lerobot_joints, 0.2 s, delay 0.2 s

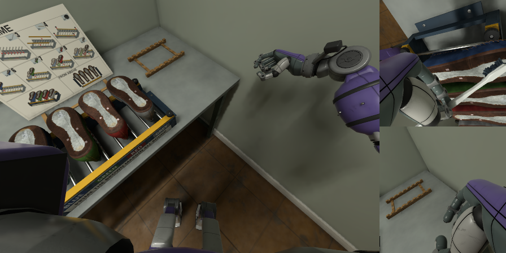R joints 53 50 -27 90 98 -53 20, 544 -182 192, -13 81 -57, 99 12 -5, 13, tips 17 27 107, 17 67 108, 6 44 74, -10 40 66. L joints -45 48 76 84 123 -105 124, 171 535 226, 80 -57 -19, 45 36 82, 0, tips 15 -38 124, 21 -53 125, 3 -52 124, -12 -51 121. Torso joints 468. Base. Head 6 63. Camera 132 6 536, 45 5 -89, 10 -100 0
{"right_j1.pos": 52.8, "right_j2.pos": 49.8, "right_j3.pos": -27.4, "right_j4.pos": 89.7, "right_j5.pos": 98.3, "right_j6.pos": -53.2, "right_j7.pos": 20.0, "right_grip.pos": 13, "right_thumb_x.pos": 17.1, "right_thumb_y.pos": 27.4, "right_thumb_z.pos": 106.6, "right_index_x.pos": 17.4, "right_index_y.pos": 66.6, "right_index_z.pos": 107.9, "right_middle_x.pos": 6.4, "right_middle_y.pos": 43.7, "right_middle_z.pos": 74.3, "right_ring_x.pos": -10.0, "right_ring_y.pos": 40.3, "right_ring_z.pos": 66.1, "left_j1.pos": -45.4, "left_j2.pos": 47.5, "left_j3.pos": 76.3, "left_j4.pos": 83.7, "left_j5.pos": 123.2, "left_j6.pos": -104.9, "left_j7.pos": 124.4, "left_grip.pos": 0, "left_thumb_x.pos": 15.0, "left_thumb_y.pos": -38.0, "left_thumb_z.pos": 123.5, "left_index_x.pos": 20.6, "left_index_y.pos": -52.7, "left_index_z.pos": 124.9, "left_middle_x.pos": 3.3, "left_middle_y.pos": -52.5, "left_middle_z.pos": 124.3, "left_ring_x.pos": -12.4, "left_ring_y.pos": -51.1, "left_ring_z.pos": 120.7, "t1.pos": 467.9, "forward.pos": 0.0, "left.pos": 0.0, "turn_left.pos": 0.0, "pan.pos": 5.7, "tilt.pos": 63.0}

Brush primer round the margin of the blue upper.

{"right_j1.pos": 52.8, "right_j2.pos": 49.8, "right_j3.pos": -27.4, "right_j4.pos": 89.6, "right_j5.pos": 98.3, "right_j6.pos": -53.2, "right_j7.pos": 19.9, "right_grip.pos": 13, "right_thumb_x.pos": 17.1, "right_thumb_y.pos": 27.5, "right_thumb_z.pos": 106.6, "right_index_x.pos": 17.4, "right_index_y.pos": 66.6, "right_index_z.pos": 107.9, "right_middle_x.pos": 6.4, "right_middle_y.pos": 43.8, "right_middle_z.pos": 74.4, "right_ring_x.pos": -10.0, "right_ring_y.pos": 40.3, "right_ring_z.pos": 66.2, "left_j1.pos": -45.4, "left_j2.pos": 48.0, "left_j3.pos": 76.5, "left_j4.pos": 85.9, "left_j5.pos": 124.3, "left_j6.pos": -105.0, "left_j7.pos": 126.3, "left_grip.pos": 0, "left_thumb_x.pos": 17.1, "left_thumb_y.pos": -72.7, "left_thumb_z.pos": 105.2, "left_index_x.pos": 18.8, "left_index_y.pos": -30.5, "left_index_z.pos": 113.1, "left_middle_x.pos": 4.0, "left_middle_y.pos": -47.2, "left_middle_z.pos": 121.5, "left_ring_x.pos": -12.2, "left_ring_y.pos": -47.4, "left_ring_z.pos": 118.8, "t1.pos": 467.8, "forward.pos": -0.1, "left.pos": 0.3, "turn_left.pos": 0.0, "pan.pos": 5.7, "tilt.pos": 62.9}
